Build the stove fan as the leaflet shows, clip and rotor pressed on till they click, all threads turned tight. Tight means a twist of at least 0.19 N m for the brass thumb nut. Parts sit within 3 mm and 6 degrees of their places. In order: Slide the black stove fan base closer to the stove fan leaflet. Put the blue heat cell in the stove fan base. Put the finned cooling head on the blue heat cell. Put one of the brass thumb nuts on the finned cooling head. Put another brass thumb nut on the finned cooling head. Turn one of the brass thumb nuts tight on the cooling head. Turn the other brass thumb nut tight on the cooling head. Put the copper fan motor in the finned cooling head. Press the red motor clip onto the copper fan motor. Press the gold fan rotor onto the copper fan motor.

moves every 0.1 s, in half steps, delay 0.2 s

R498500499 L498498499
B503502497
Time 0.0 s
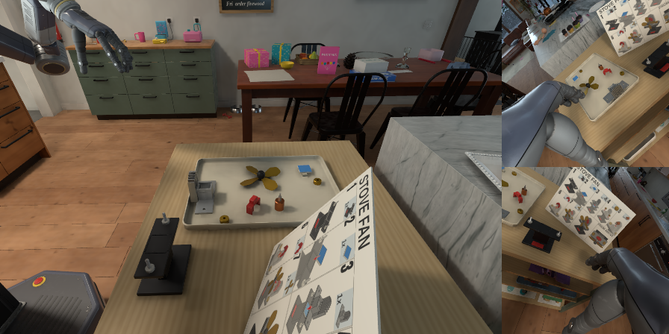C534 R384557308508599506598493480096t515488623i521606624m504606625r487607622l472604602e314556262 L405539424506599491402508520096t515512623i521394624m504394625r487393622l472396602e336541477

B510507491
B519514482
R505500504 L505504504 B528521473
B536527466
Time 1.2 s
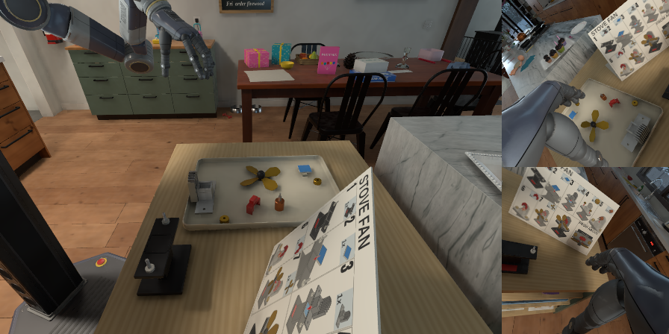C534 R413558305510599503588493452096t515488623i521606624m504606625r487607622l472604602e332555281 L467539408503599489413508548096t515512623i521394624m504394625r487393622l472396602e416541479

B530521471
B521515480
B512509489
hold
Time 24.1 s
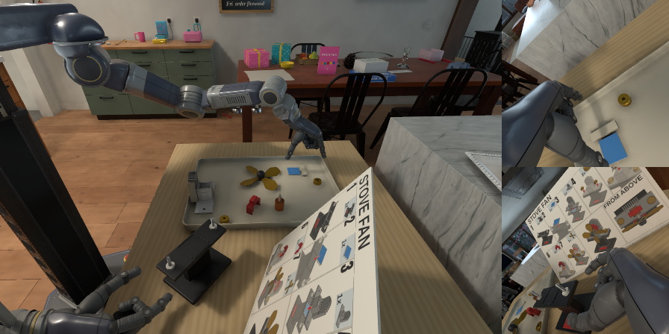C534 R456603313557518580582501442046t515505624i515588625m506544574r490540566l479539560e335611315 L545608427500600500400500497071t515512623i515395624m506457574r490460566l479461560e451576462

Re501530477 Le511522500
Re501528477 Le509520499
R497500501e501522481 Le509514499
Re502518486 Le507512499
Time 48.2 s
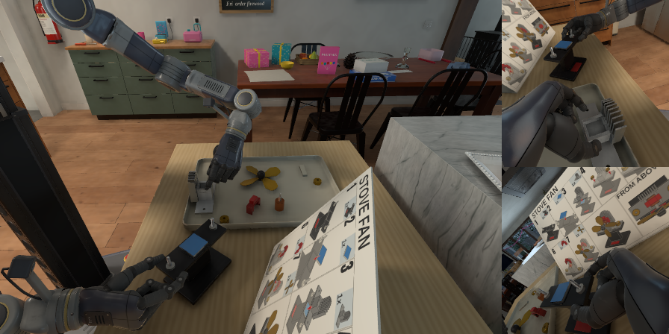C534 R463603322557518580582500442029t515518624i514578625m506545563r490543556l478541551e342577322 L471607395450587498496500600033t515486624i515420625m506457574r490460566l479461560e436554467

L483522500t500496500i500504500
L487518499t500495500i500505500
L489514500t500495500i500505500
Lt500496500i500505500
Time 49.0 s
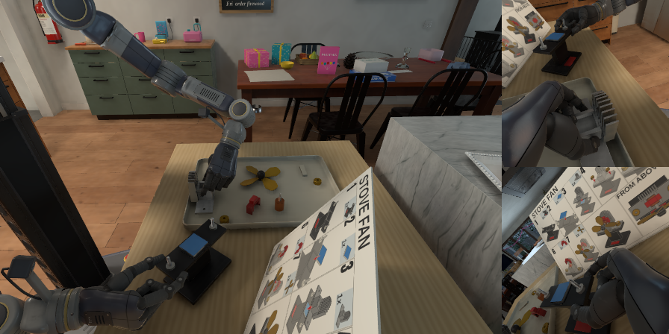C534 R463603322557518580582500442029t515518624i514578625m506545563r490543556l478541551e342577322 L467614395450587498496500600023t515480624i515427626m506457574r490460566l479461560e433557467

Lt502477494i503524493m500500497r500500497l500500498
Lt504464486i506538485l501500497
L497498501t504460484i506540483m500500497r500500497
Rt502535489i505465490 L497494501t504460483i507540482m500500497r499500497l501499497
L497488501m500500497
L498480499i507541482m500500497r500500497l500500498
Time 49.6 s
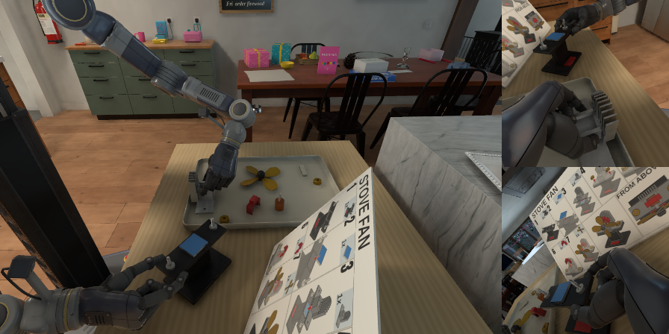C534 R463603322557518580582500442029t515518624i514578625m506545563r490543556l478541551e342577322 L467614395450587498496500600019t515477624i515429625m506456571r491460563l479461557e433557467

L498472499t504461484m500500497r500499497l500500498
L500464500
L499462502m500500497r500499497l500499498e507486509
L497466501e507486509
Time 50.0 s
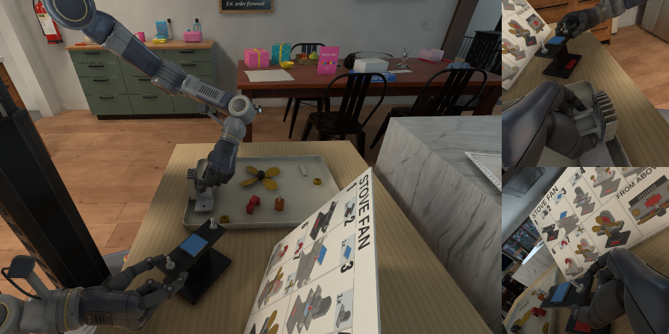C534 R463603322557518580582500442029t514518624i514578625m506545563r490543556l478541551e342577322 L467610395450587498496500600019t515476624i515428625m506456567r490459560l479460554e433556468

L496472498e506492507
L498484499m500499498r500499499l500499499
hold
hold
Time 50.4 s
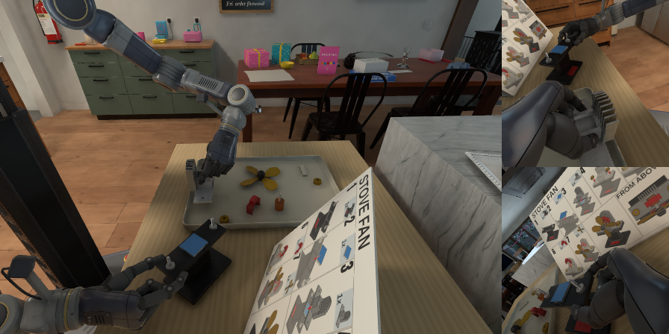C534 R463603322557517580582500442029t514518624i514578625m506545563r490543556l478541551e342577322 L467603395450587498496500600019t515476624i515428625m506456564r490458557l478459552e434554470

hold
L499490493500492500500
L499482487500484500500
L499474482498476499500
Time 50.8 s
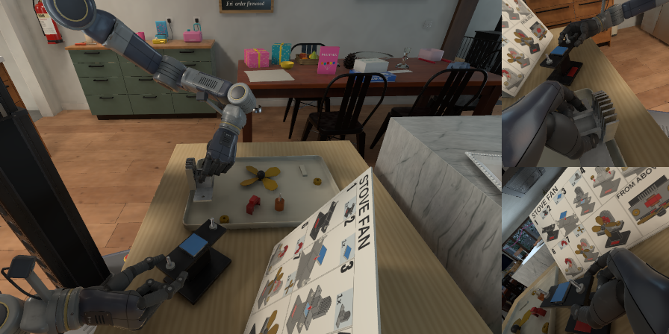C534 R463603322557518580582500442029t514518624i514578625m506545563r490543556l478541551e342577322 L467603395450587498495500600019t515476624i515428625m506455563r490458557l478459552e434554470

L498470478498470499500
L497468475500468500500
L498468473499466502500e478506511
L498468473500464500500
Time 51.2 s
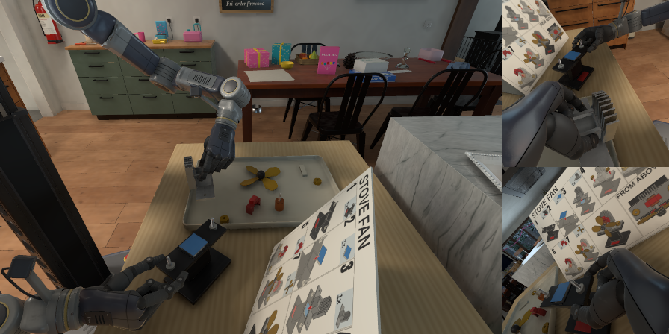C534 R463603322557518580582500442029t514518624i514578625m506545563r490543556l478541551e342577322 L467597390452587487475501597019t515476624i515428625m506455563r490458557l478459552e428557472

L497468475500464500500
L498468473498464499500
L498470473500464500500
L496474472500466500500
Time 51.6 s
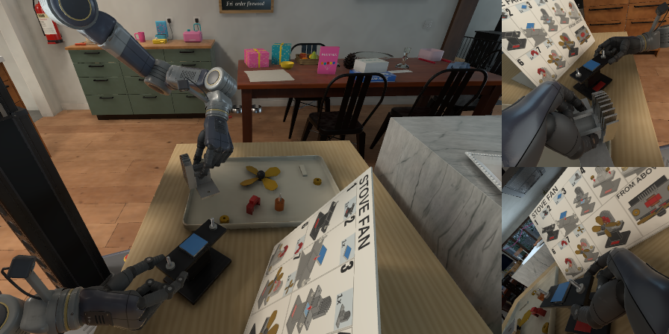C534 R463603322557518580582500442029t514518624i514578625m506545563r490543556l478541551e342577322 L467590384457586474450501586019t515476624i515428625m506455563r490458557l478459552e423559474

L498474473500466500500e488510497
L498474473499464502500e490510494
L496476472497464501500e488514487
L496478472498464499500
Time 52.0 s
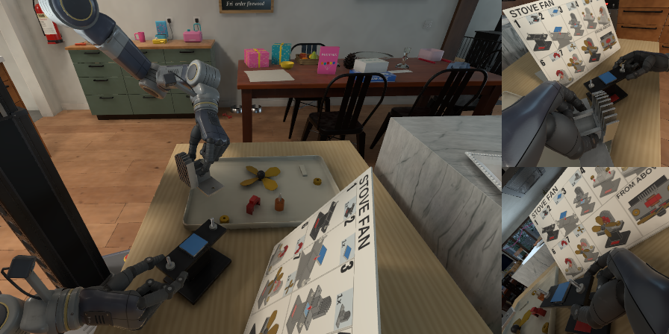C534 R463603322557517580582500442029t514518624i514578625m506545563r490543556l478541551e342577322 L468585377465586464428501570019t515476624i515428625m506455563r490458557l478459552e419561473

L498480473500464500500
L496482472500464500500
L496482472500464500500
L496482472500466500500
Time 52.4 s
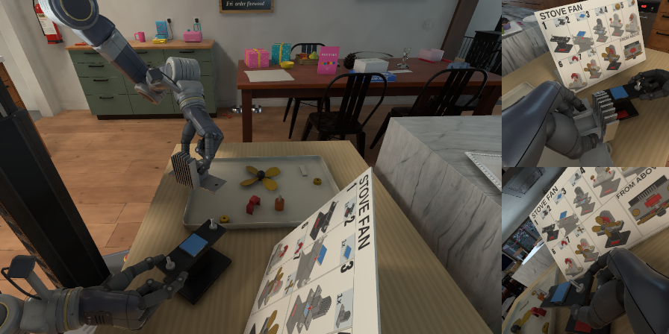C534 R463603322557518580582500442029t514518624i514578625m506545563r490543556l478541551e342577322 L468580371477586455412501547019t515476624i515428625m506455563r490458557l478459552e416566467

L498484473500464500500
L498486473500464500500
L498486473500464500500e517508457
L496488472500464500500e526502457
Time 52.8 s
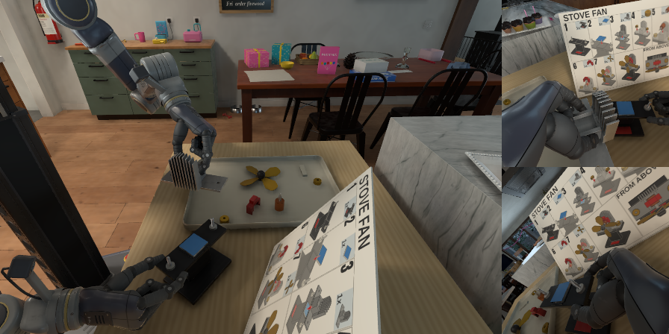C534 R463603322557518580582500442029t514518624i514578625m506545563r490543556l478541551e342577322 L468577364490586450402501522019t515476624i515428625m506455563r490458557l478459552e416571457

L497488471498464499500e530500454
Rt501534490 L499490471498464499500
L498490473500464500500
L496492472500464500500
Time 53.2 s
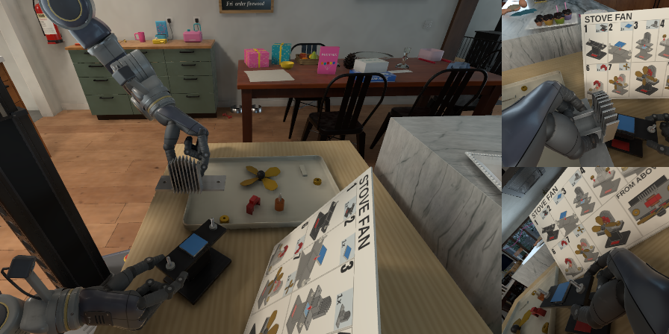C534 R463603322557517580582500442029t514518624i514578625m506545563r490543556l478541551e342577322 L468575358502586449400501498019t515476624i515428625m506455563r490458557l478459552e421571450

L497492471500464500500
L497494471500466500500
L497494471498466499500
L495496470498464499500
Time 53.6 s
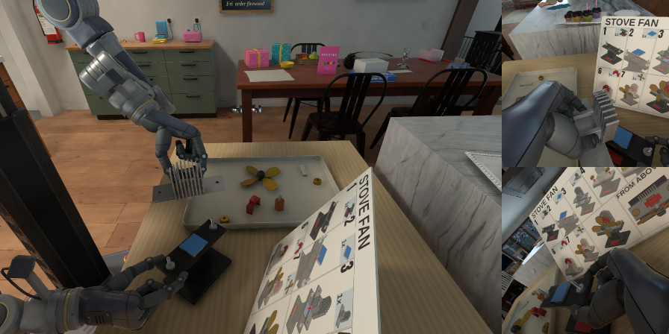C534 R463603322557517580582501442029t514518624i514578625m506545563r490543556l478541551e342577322 L469573352516586451405501470019t515476624i515428625m506455563r490458557l478459552e429569437

L496496468500464500500e524472430
L498496469500466500500e520472430
L499498470500466500500e508474432
L498502469500464500500
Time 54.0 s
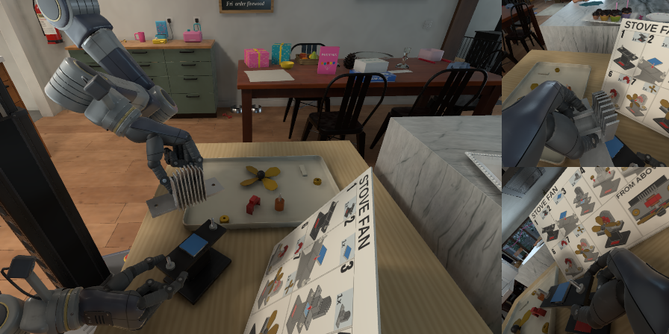C534 R463603322557517580582501442029t514518624i514578625m506545563r490543556l478541551e342577322 L469573345529585457416501445019t515476624i515428625m506455563r490458557l478459552e434564422

L498508469498466499500
L504528469498472499500
L509544473500480500500
L510546480500490500500
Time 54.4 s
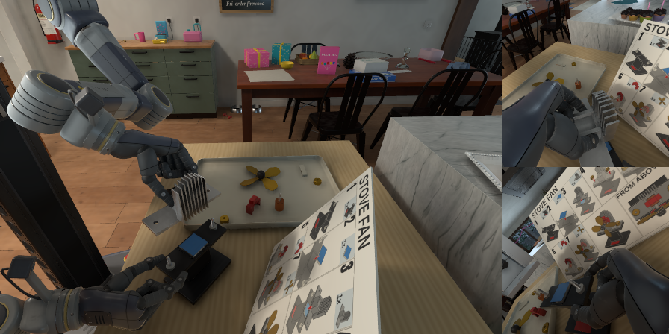C534 R463603322557517580582501442029t514518624i514578625m506545563r490543556l478541551e342577322 L470575337541585467436501423019t515476624i515428625m506455563r490458557l478459552e434558404

L508536490
L503520497
hold
hold
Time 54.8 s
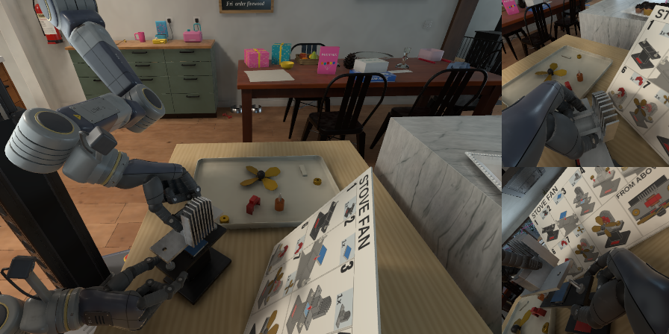C534 R463603322557517580582501442029t514518624i514578625m506545563r490543556l478541551e342577322 L472584334543585470442501419019t515476624i515428625m506455563r490458557l478459552e432558402

hold
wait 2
L498498504
L498498504500498500500
hold
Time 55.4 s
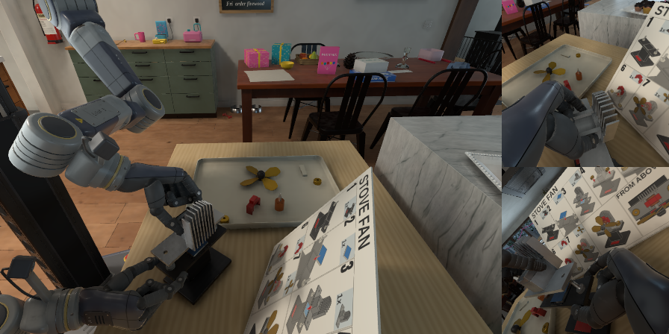C534 R463603322557517580582501442029t514518624i514578625m506545563r490543556l478541551e342577322 L472584333543585470442501419019t515476624i515428625m506455563r490458557l478459552e432558402

hold
L499498502
L501502503
L502506501498500499500
L500508500
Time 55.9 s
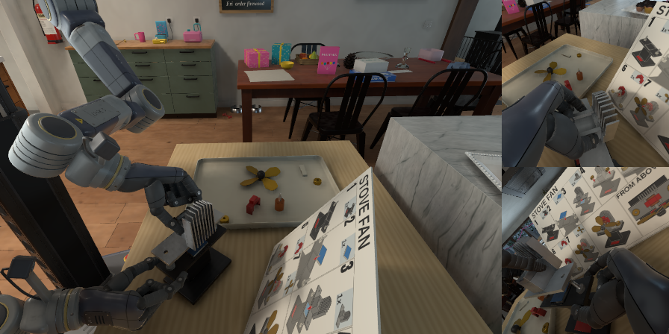C534 R463603322557517580582501442029t514518624i514578625m506545563r490543556l478541551e342577322 L472585334543585470442501418019t515476624i515428625m506455563r490458557l478459552e432558402

L499510502
L497510503
L497508503
L499508502
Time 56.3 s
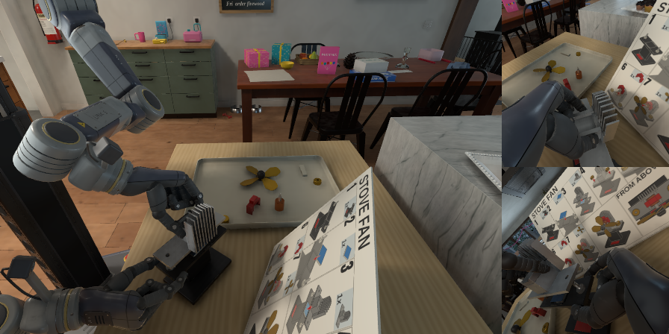C534 R463603322557517580582501442029t514518624i514578625m506545563r490543556l478541551e342577322 L472587333543585470442500418019t515476624i515428625m506455563r490458557l478459552e431559402

L499510502
L497510501
L497508501
L499508502
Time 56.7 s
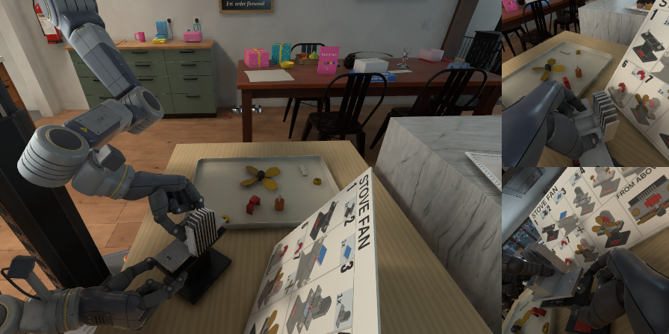C534 R463603322557517580582501442029t514518624i514578625m506545563r490543556l478541551e342577322 L472590333543585470442500418019t515476624i515428625m506455563r490458557l478459552e430559402

L499508502
L499510502t502469489i505532488
Lt501489498i502512498
Lt500501500i500499500
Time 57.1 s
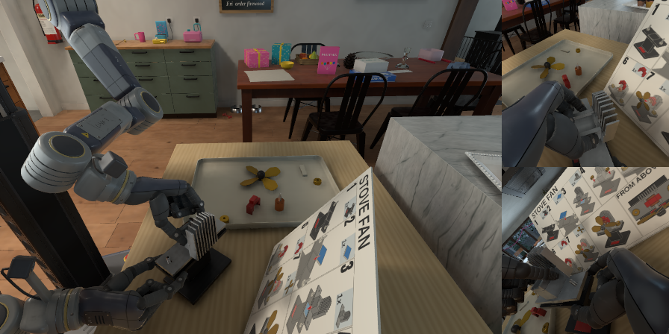C534 R463603322557517580582501442029t514518624i514578625m506545563r490543556l478541551e342577322 L472592333543585470442500418019t515476624i515428625m506455563r490458557l478459552e430560403

Lt500502500i500498500
Lt500502500i500497500
Lt500503500i500497500
Lt501509500i501492500m500501505r500501502l500501501
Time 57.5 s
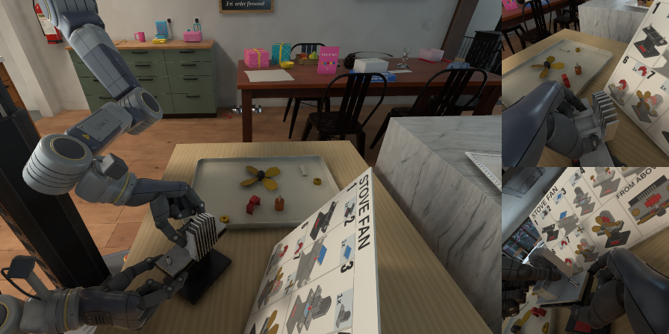C534 R463603322557517580582501442029t514518624i514578625m506545563r490543556l478541551e342577322 L472592333543585470442500418024t515479624i514425625m506455563r490458557l478459552e430560403

Lt501507500m500502507r500502506l501502505
Lt500504500i500497500m500501508r500500505
Li500502500m500500506r500501503l500501503
Lm500499504r500500502l500500502
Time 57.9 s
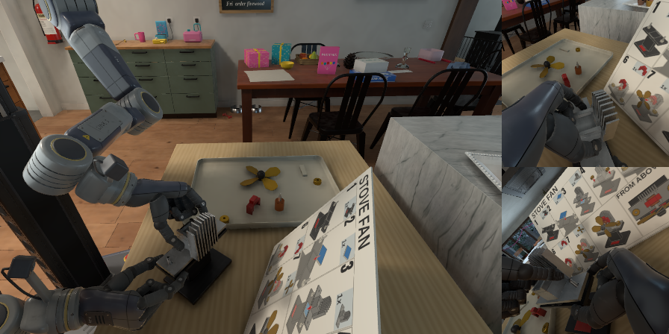C534 R463603322557517580582501442029t514518624i514578625m506545563r490543556l478541551e342577322 L472593333543585470442500418034t515486624i515418625m506457570r490459561l479461556e430560403

Lt500499500
Lr500500502l500500502
Lm500500501r500500502
Ll500500502
L497496503r500500502
L491478507l501500501
